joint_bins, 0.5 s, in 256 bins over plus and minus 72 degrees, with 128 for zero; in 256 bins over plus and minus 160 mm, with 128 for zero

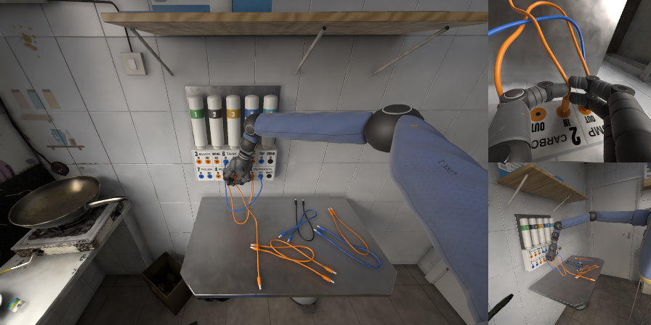R joints 98 11 -105 79 -59 12 57, 881 159 197, 9 31 -95, -26 92 28, 0, tips 0 -13 158, 15 7 160, -15 10 159. Torso joints 713. Base. Head 7 31. Camera 142 8 773, 85 11 -51, 13 -99 0

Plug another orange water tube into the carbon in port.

128 129 128 130 128 127 129 9 128 123 129 128 135 129 128 135 129 128 128 128 128 128 128
